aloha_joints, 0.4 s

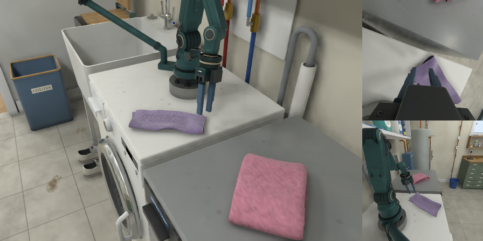R joints -49 6 142 -26 26 11, 204 110 61, 24 -2 -97, 84 -49 21, 33. Camera 990 275 595, -77 -24 -59, -29 96 0
[-0.850, 0.101, 2.480, -0.449, 0.451, 0.190, 0.41]

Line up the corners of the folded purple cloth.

[-0.829, 0.139, 2.415, -0.146, 0.513, -0.646, 0.41]
